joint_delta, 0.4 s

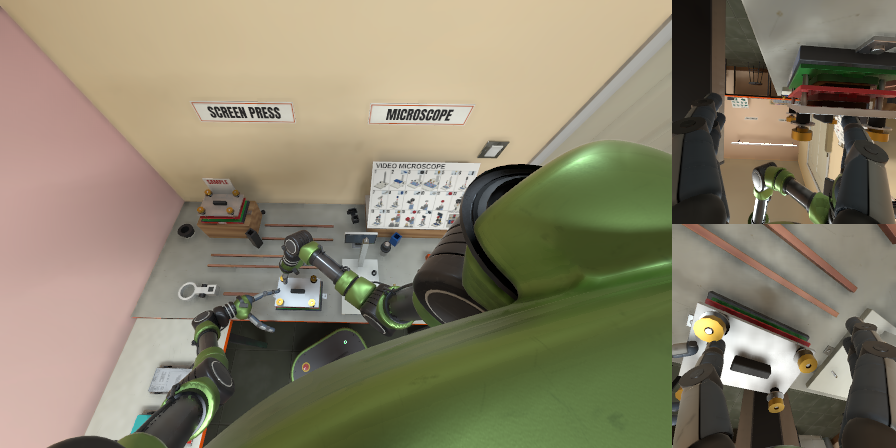R joints -19 2 85 29 -80 102, 447 -60 111, 1 -18 -98, 7 -98 18, 126, tips 0 -76 145, 12 74 147, -12 74 146. L joints 16 11 39 75 -82 123, 368 99 72, -46 -79 -40, 86 -51 3, 126, tips 0 75 146, 12 -74 147, -12 -74 147. Torso joints 830. Base. Camera 91 -33 1021, 46 -26 -85, -49 -87 0

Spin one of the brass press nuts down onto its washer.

R487531464500517513500t500500500i500500500m500500500 L498503495494507507499t500499500i500500500m500500500 B500500500
